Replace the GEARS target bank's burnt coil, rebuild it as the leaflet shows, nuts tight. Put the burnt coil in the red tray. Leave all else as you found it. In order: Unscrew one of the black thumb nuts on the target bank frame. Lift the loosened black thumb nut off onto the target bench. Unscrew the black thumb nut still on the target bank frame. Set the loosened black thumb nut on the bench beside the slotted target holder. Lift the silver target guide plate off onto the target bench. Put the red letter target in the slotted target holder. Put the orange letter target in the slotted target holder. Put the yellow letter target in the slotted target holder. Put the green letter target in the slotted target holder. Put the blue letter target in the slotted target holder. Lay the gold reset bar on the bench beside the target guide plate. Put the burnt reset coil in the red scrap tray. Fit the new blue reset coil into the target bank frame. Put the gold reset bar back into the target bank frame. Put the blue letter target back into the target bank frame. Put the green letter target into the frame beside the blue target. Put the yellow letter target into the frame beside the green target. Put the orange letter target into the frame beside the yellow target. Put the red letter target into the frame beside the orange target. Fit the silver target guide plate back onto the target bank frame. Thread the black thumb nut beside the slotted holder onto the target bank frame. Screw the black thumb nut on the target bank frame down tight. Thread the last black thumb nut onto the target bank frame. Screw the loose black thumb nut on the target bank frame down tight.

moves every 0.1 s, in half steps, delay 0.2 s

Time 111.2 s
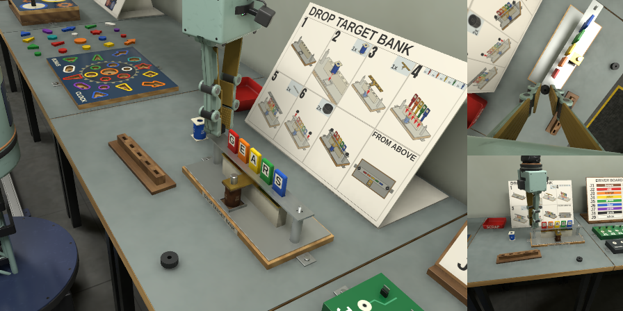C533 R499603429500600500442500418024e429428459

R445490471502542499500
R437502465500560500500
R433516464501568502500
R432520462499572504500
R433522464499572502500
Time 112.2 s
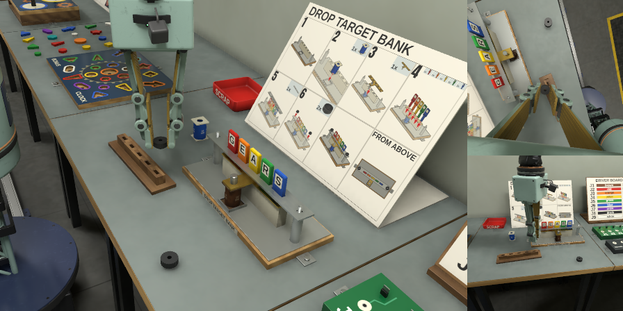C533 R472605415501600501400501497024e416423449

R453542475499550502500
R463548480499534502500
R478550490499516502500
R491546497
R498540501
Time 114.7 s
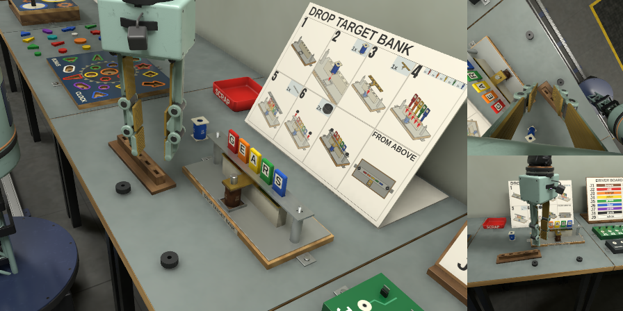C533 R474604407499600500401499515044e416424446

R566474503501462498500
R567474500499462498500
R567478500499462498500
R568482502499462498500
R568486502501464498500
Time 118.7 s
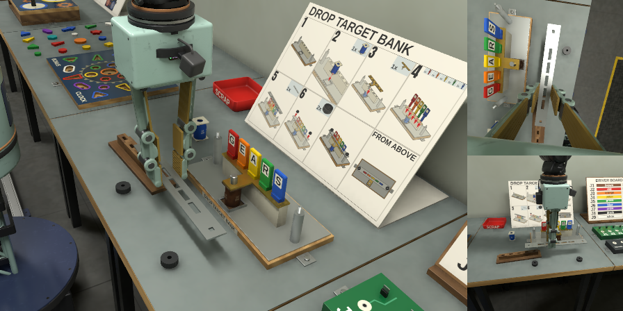C533 R479611397501600500415501448031e421431438

R498500501500502500500
hold
hold
hold
R481510487
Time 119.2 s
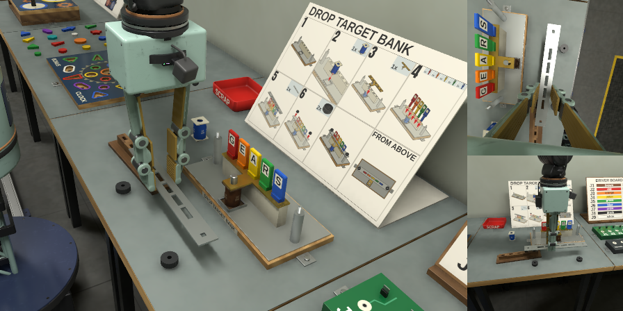C533 R477612397500600500414500449031e421432437

R461526476
R454542472
R461548476
R477540486
R490528495
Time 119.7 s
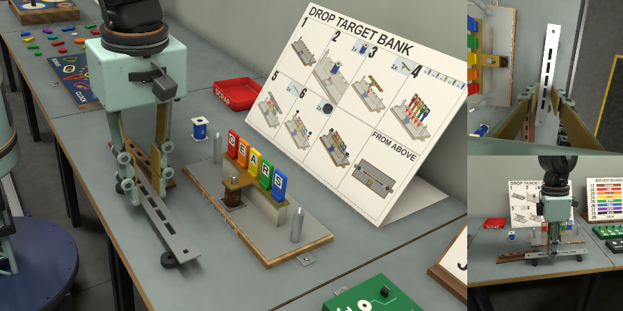C533 R470618393501600501414501449031e420433432

R500510500
hold
hold
hold
R498502501500500500512
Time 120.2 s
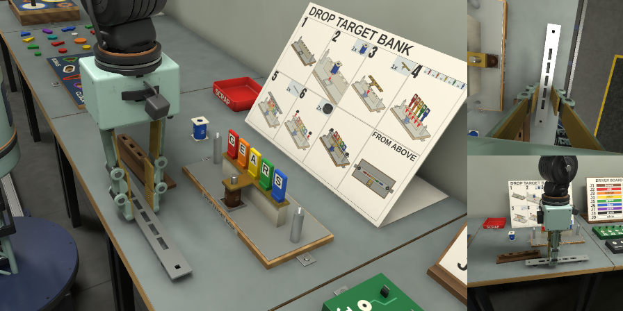C533 R468623391500600500414500449031e422437429

hold
hold
hold
R500492500
R500480500
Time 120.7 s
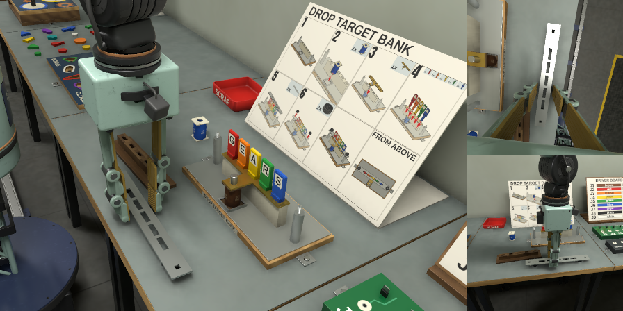C533 R468623391500600500414500449043e422437429

R508462506500500500482
R524446516
R542436529
R558430539
R571432547500498500500
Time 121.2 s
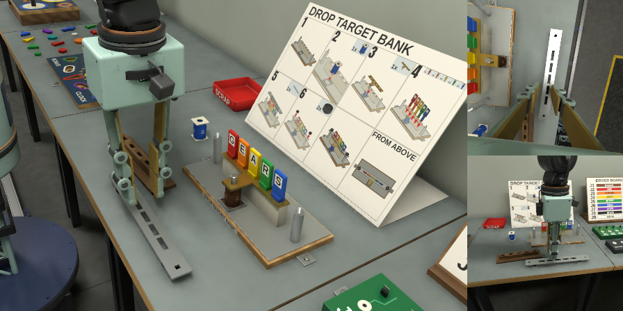C533 R471615394500600500414500449027e419433433

R577438552
R580444555
R584448556
R582458556
R577468554
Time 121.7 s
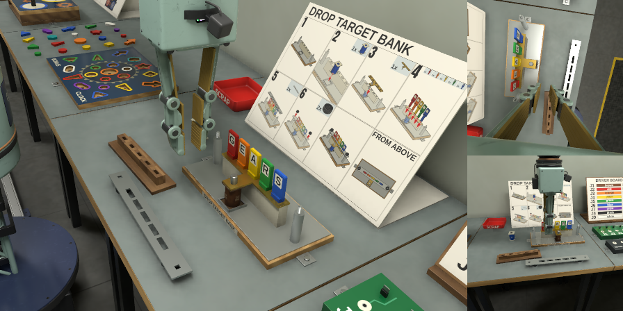C533 R489598406500600499414499448025e421427447

R564490545
R549512531
R529536518
R512550507
R501548502
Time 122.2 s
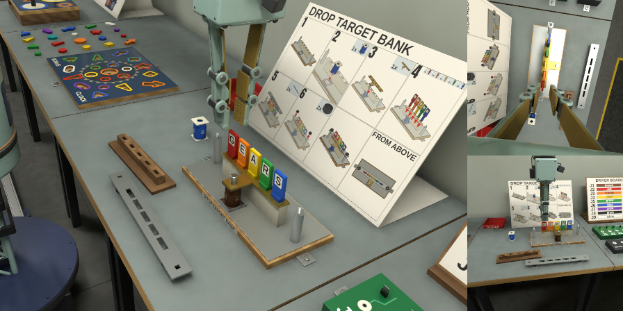C533 R506595417499600499415499448025e428429455

R500536500
R500520500
hold
hold
hold
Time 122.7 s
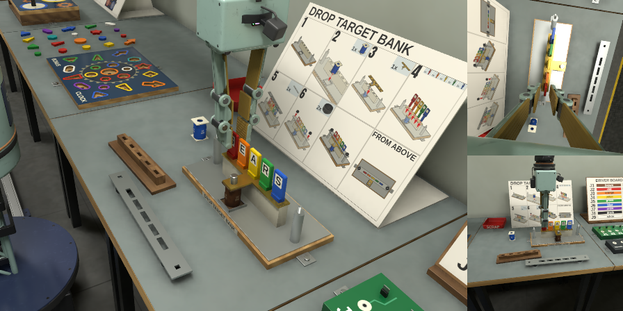C533 R506604418500600500415500448025e433433453

R500500500500500500474
hold
hold
hold
hold
hold
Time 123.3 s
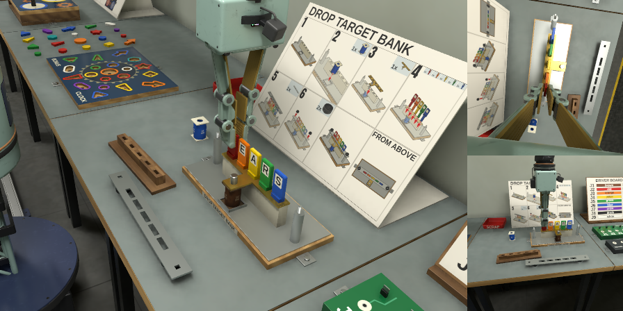C533 R506604418500600500415500448005e433433453

R500496500
R500478500
R498458501
R498438501
R497434503
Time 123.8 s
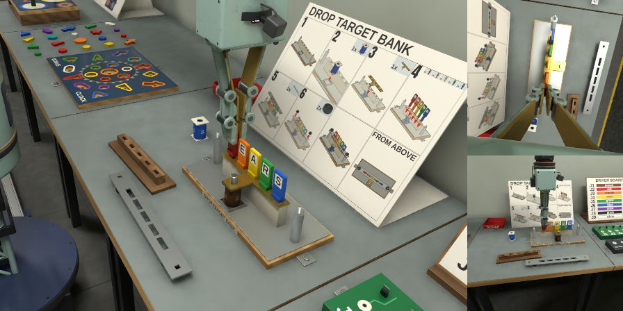C533 R506601418500600500415500448004e432433453

R484444509
R464460517501498502500
R439478527
R419486537501496502500
R407496543501496502500
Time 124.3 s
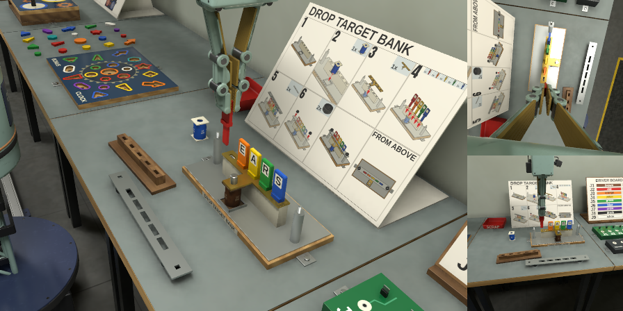C533 R502588420501600499415500447004e423424458

R405500544502496501500
R405506544503496503500
R405508544
R407514543502496506500
R409516543501496504500
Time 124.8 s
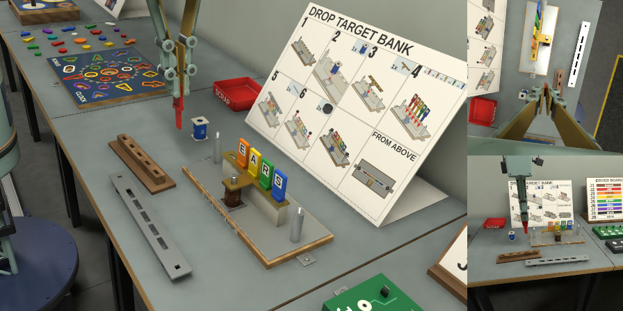C533 R478587431502600500417502444004e409414464

R412522542501496504500
R419524537501496504500
R437532528
R456536520
R478538511
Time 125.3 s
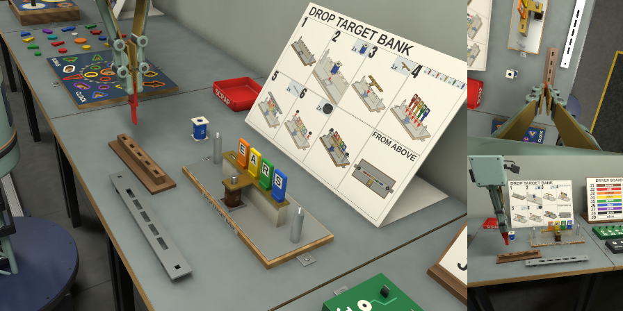C533 R456592441502600499419501442004e399408469

R491534505
R500522500
hold
hold
R500510500
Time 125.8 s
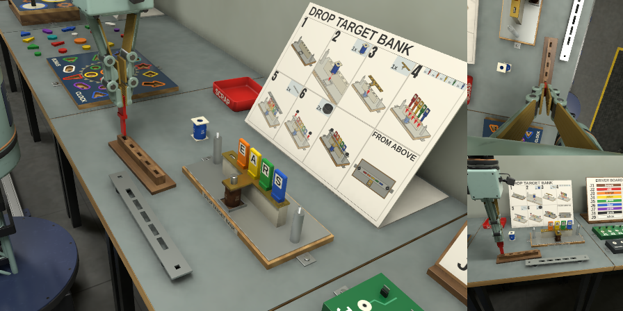C533 R452600443500600500419500442004e403410467

R500524500
R500532500
R500530500
R501520502
hold
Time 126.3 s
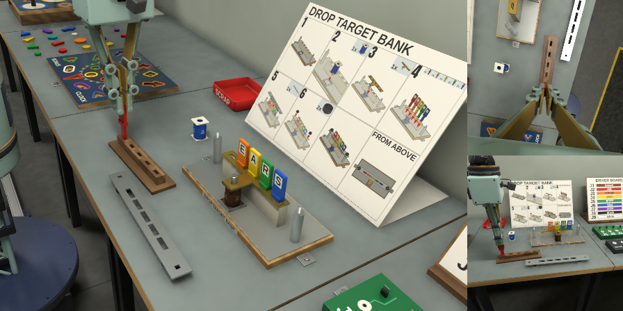C533 R452605443500600500419500442004e407413465

hold
hold
R500500500500500500520
hold
hold
hold
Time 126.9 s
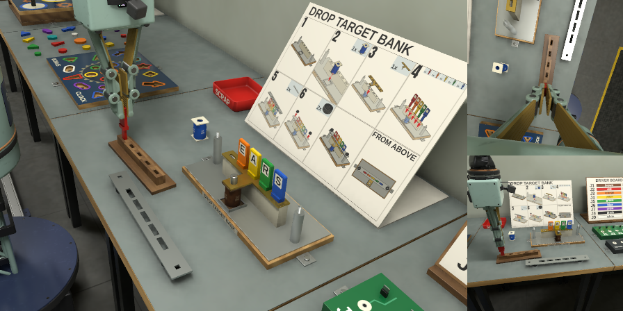C533 R452607443500600500419500442004e409414464

hold
hold
R500484500
R500458500
R508440493
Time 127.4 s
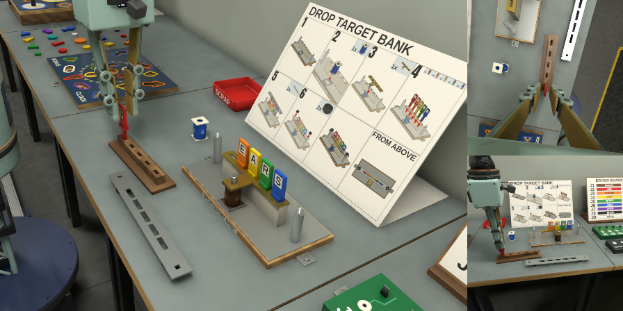C533 R452607443500600500419500442026e409414464

R528446483
R555462468500502500500
R579474457501504502500
R595480448
R602486444500504500500
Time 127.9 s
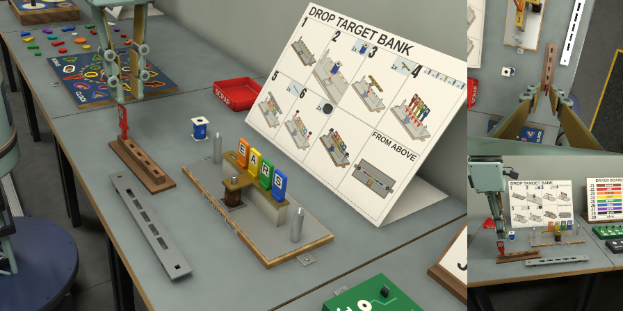C533 R457595440501600500418500442026e402409467

R599490442499504498500
R599492442499504496500
R602498444499504496500
R602502444499504496500
R600506444
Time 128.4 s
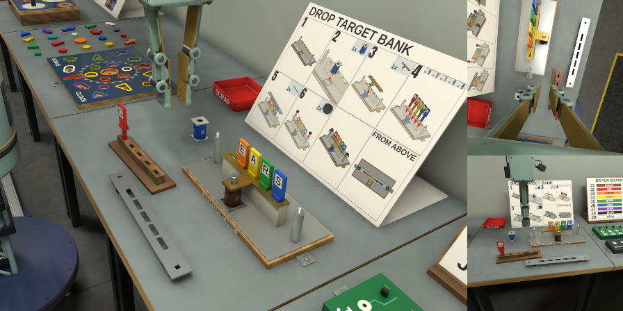C533 R482591426499600501417499445026e413417461

R594510446497504497500
R580518454
R563528466
R540538479
R518546490
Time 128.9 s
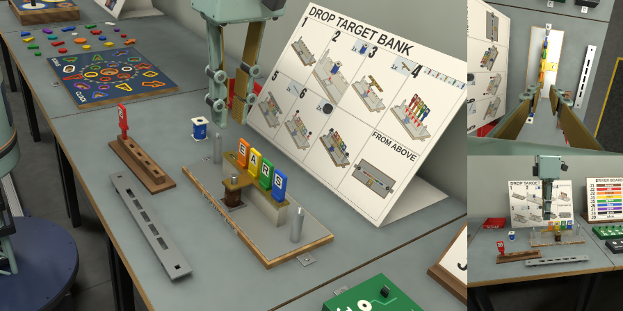C533 R506592413498600501415499448026e428430452

R504548499
R498538501
R501522502
R500508500
hold
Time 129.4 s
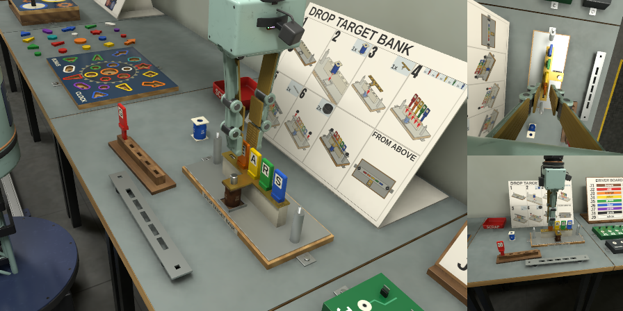C533 R511603410499600500415499448026e435437449

hold
hold
R500502500500500500474
R500500500
hold
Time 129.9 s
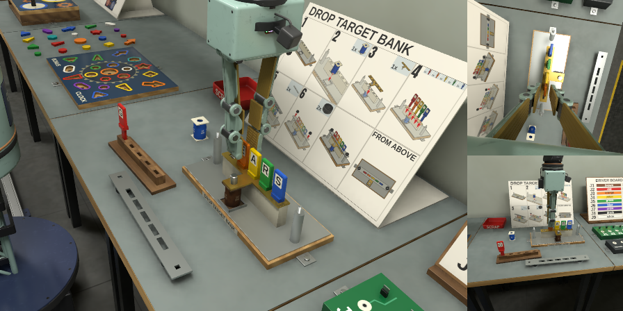C533 R511604410500600500415500448026e435437449

hold
hold
hold
R500488500
R500468500
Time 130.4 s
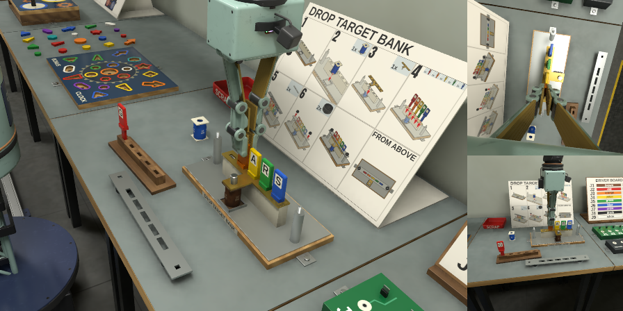C533 R511604410500600500415500448004e435437449

R500446500
R500434500
R491436505
R474446512
R451454523
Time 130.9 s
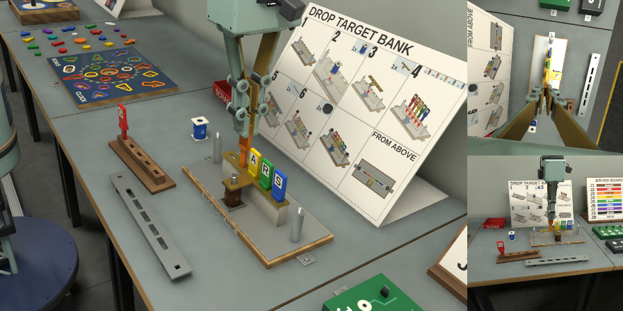C533 R511593410500600500415500448004e431432451

R427462535502498501500
R411464544502496501500
R407470545501496502500
R405476546501496504500
R403480546502496506500
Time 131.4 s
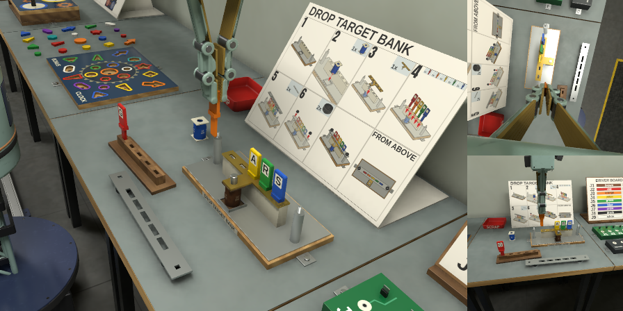C533 R495582418502600499416501446004e417420458

R403484546504496505500
R403488546504496505500
R409494543501496504500
R414500541
R431508534501498504500
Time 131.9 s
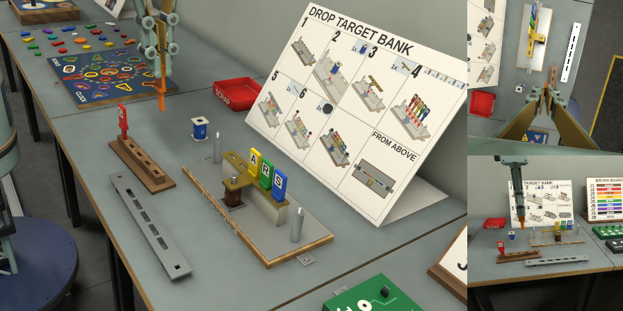C533 R470578430502600499418501443004e398408467

R451518524
R471522515
R489518505
R498510501
hold
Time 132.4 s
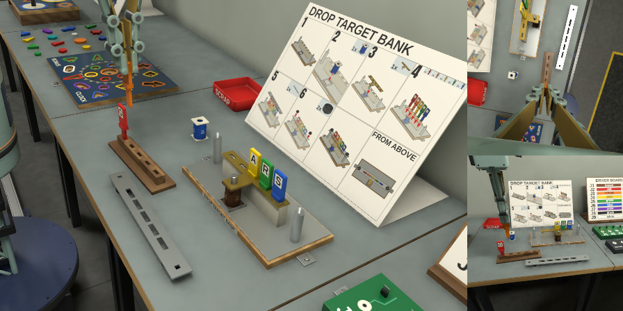C533 R456581436501600500418501442004e390404471

hold
hold
R500520500
R500540500
R500564500
R500572500
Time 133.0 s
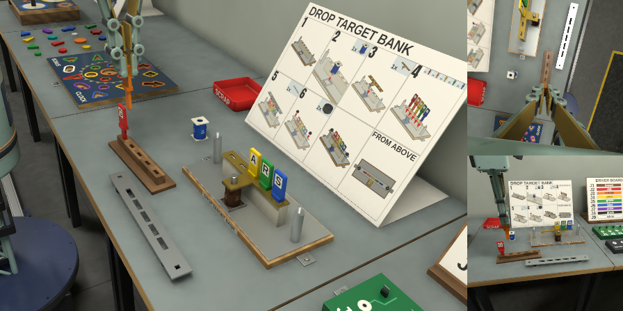C533 R456582436500600500418500442004e392405470

R502568499
R500554500
R498540501
R500534500
R500530500
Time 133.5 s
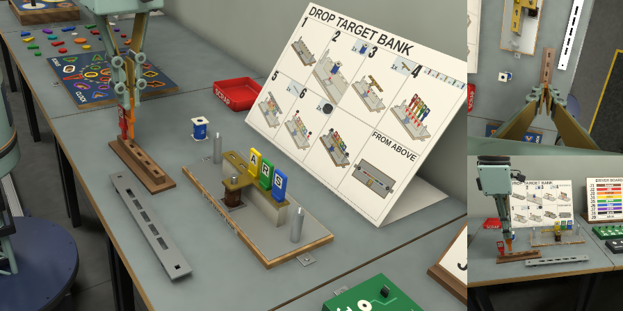C533 R457599436500600500418500442004e405412463

R500530500
R500520500
hold
hold
hold
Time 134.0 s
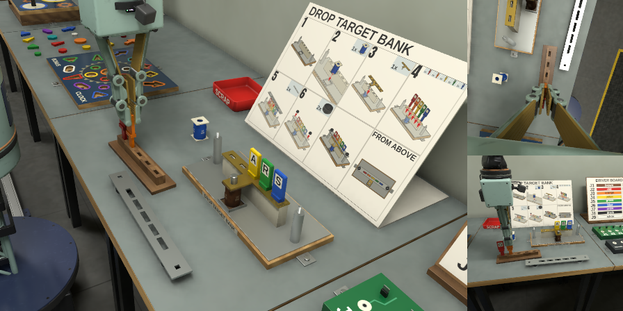C533 R457606436500600500418500442004e410416460

hold
hold
hold
R500500500500500500520
hold
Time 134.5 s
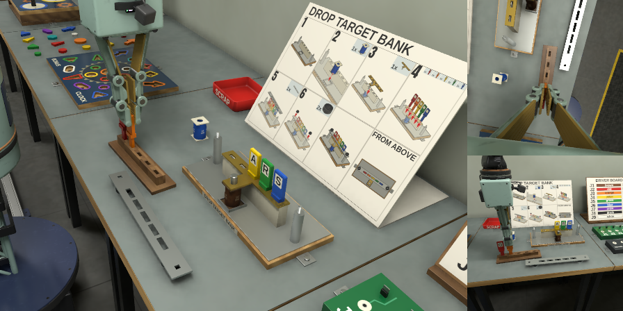C533 R457607436500600500418500442004e411416460

hold
hold
hold
hold
R500488500
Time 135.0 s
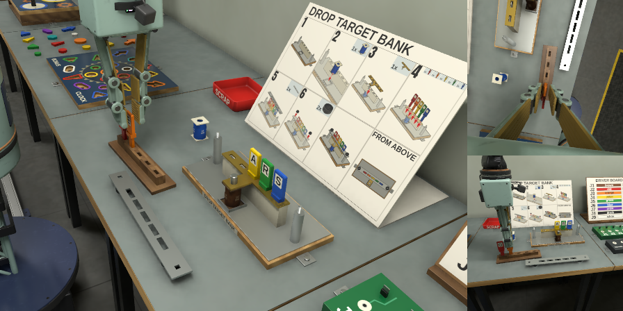C533 R457607436500600500418500442026e411416460

R500460500
R509442495
R527444485
R551462470
R576470456501502502500
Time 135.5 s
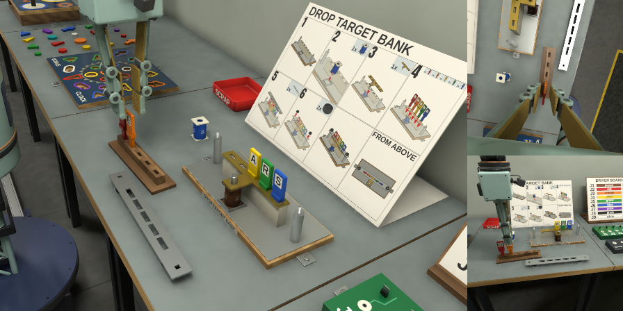C533 R457600436501600500418500442026e405412463

R592478447
R600484444500504500500
R599490442
R599494442499504498500
R599498442499504498500
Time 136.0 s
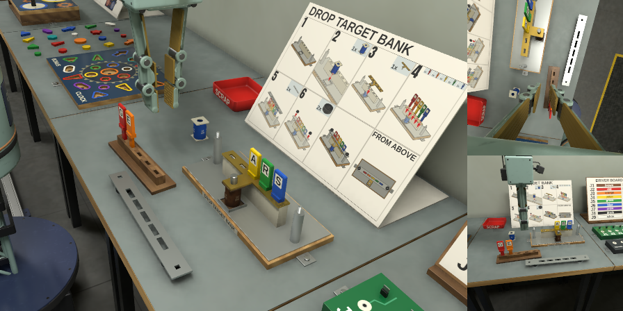C533 R476592425499600500417500444026e410416460

R601502442499504496500
R598504445496504495500
R594510446496504495500
R584518453
R564528464499502496500
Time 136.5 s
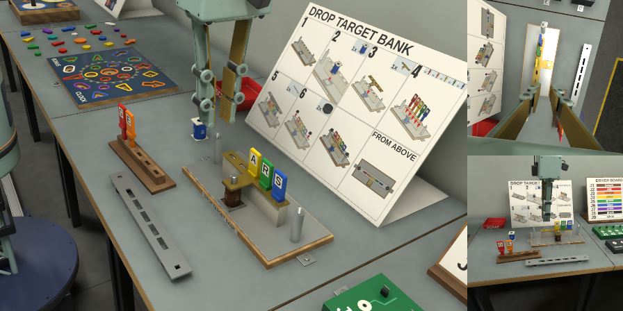C533 R501591411498600501416499446026e425428452

R541536477
R519546488
R505548496
R500540500
R498522501
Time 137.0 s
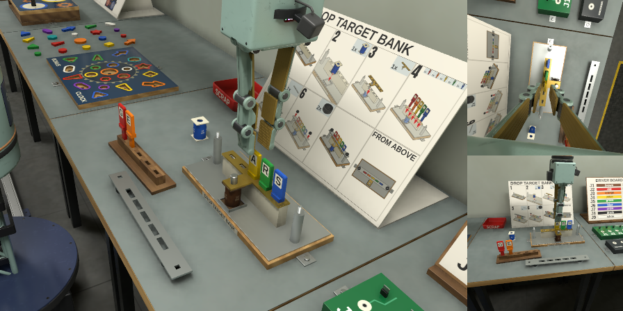C533 R515598403499600501415499448026e436439445

R498510501
hold
hold
hold
R500500500500500500474
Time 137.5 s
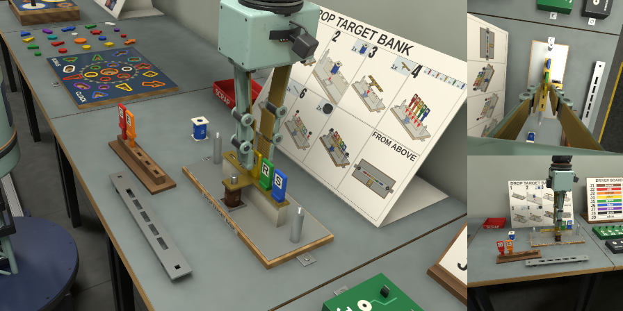C533 R515604403500600500415500448026e438441445

hold
hold
hold
hold
hold
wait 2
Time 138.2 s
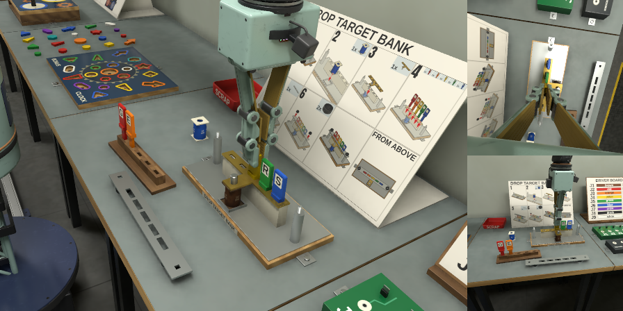C533 R515604403500600500415500448005e437441445

R500490500
R500470500
R500448500
R500434500
R493434504
R476444511
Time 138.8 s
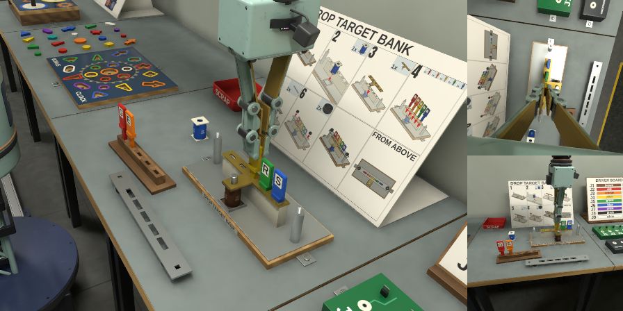C533 R515598403500600500415500448004e435438446

R455454522
R431460534500498500500
R415464543501496502500
R407470545
R405476546501496504500
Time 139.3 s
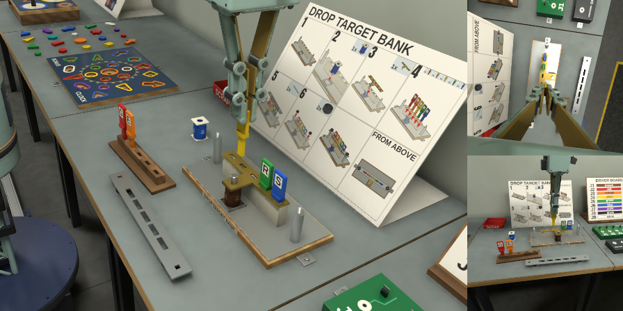C533 R507585407501600500415501447004e424427452

R405480546502496506500
R404482548502496506500
R406488548504496505500
R407494545503496503500
R416500540503496503500
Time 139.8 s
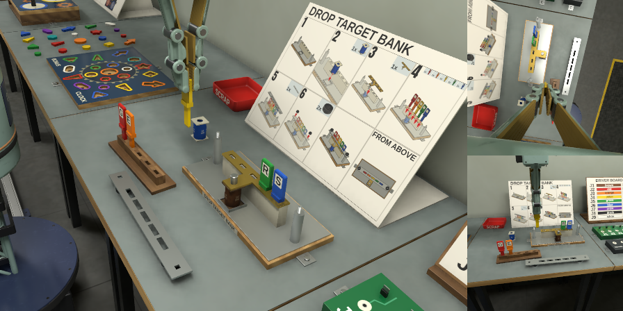C533 R483578419502600499417501444004e406413461

R430508536
R449516526502498506500
R469520516
R487518506
R498512501
